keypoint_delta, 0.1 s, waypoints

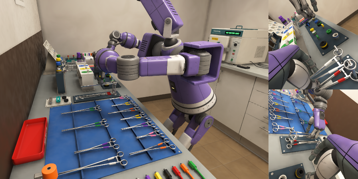R -170 295 1230, 0 100 0, -39 0 -92, 28, tips 15 25 125, 24 68 125, 6 68 125, -10 40 66. L -203 376 1031, 0 100 1, 38 0 -93, 14, tips 15 -33 125, 24 -62 125, 6 -61 125, -10 -43 56. Base. Camera 462, 1 37 93, 100 -3 0

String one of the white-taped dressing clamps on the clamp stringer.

R500500500499499495501499504t500500500i500499500m500500500r500500500 L500539501494500513504500487t501490497i499505499m500504499r500500500 B500500500
